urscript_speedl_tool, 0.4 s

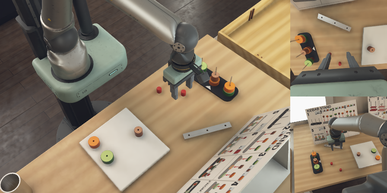R 59 835 612, 1 100 0, -76 0 -65, 51. Camera 1781, -5 81 58, 100 7 0

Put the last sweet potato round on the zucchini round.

speedl(in_tool([-0.071, 0.218, 0.013, 0.01, -0.01, 0.00]), a=5)
rq_move(129)
